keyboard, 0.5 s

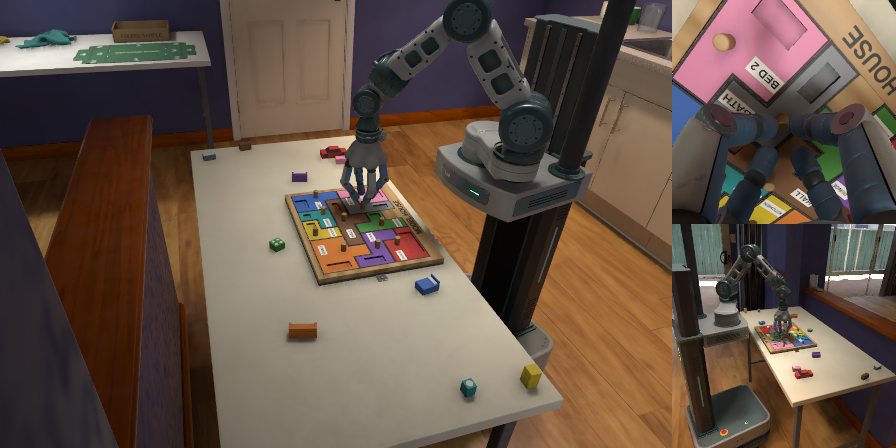R 93 660 1133, 1 100 -1, 27 -1 -96, 23, tips 0 -21 157, 21 0 158, 0 22 157, -21 0 158. Base. Camera 729, 1 56 83, 100 -3 0

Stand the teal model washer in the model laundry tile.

> d26 r37 s93 e25 z12
